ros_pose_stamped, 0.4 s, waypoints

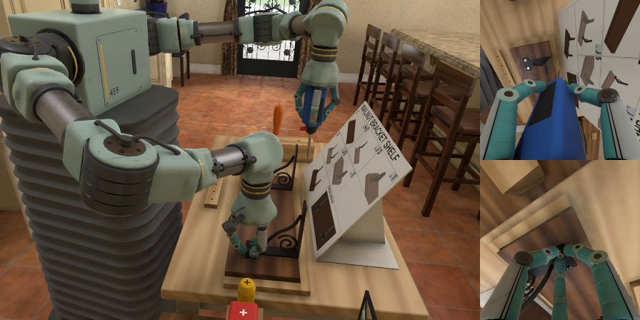R 497 -159 50, 0 -1 -100, -67 74 -1, 11, tips 0 -11 146, 14 7 146, -12 7 146. L 573 141 264, 0 0 -100, 85 53 0, 39, tips 0 23 145, 28 -17 145, -23 -15 145. Base. Camera 623 -743 589, -24 85 -47, 96 29 4
right_pose: {position: {x: 0.4975, y: -0.1594, z: 0.0500}, orientation: {x: -0.360, y: 0.933, z: -0.003, w: 0.000}}
right_gripper: {position: 0.0110}
right_thumb: {thumb_x: 0.0000, thumb_y: -0.0114, thumb_z: 0.1464}
right_index: {index_x: 0.0136, index_y: 0.0073, index_z: 0.1460}
right_middle: {middle_x: -0.0119, middle_y: 0.0068, middle_z: 0.1463}
left_pose: {position: {x: 0.5731, y: 0.1412, z: 0.2640}, orientation: {x: -0.484, y: -0.875, z: -0.001, w: 0.001}}
left_gripper: {position: 0.0391}
left_thumb: {thumb_x: 0.0000, thumb_y: 0.0227, thumb_z: 0.1450}
left_index: {index_x: 0.0275, index_y: -0.0167, index_z: 0.1453}
left_middle: {middle_x: -0.0233, middle_y: -0.0151, middle_z: 0.1453}
base: {forward: 0.0000, left: 0.0000, turn_left: 0.000}

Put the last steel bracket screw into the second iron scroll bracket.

right_pose: {position: {x: 0.4945, y: -0.1630, z: 0.0713}, orientation: {x: -0.360, y: 0.933, z: -0.003, w: 0.001}}
right_gripper: {position: 0.0215}
right_thumb: {thumb_x: 0.0000, thumb_y: -0.0202, thumb_z: 0.1464}
right_index: {index_x: 0.0174, index_y: 0.0094, index_z: 0.1460}
right_middle: {middle_x: -0.0176, middle_y: 0.0099, middle_z: 0.1464}
left_pose: {position: {x: 0.5409, y: 0.0361, z: 0.2460}, orientation: {x: -0.577, y: -0.817, z: -0.002, w: 0.002}}
left_gripper: {position: 0.0241}
left_thumb: {thumb_x: 0.0020, thumb_y: 0.0056, thumb_z: 0.1372}
left_index: {index_x: -0.0165, index_y: 0.0030, index_z: 0.1134}
left_middle: {middle_x: 0.0137, middle_y: -0.0041, middle_z: 0.1233}
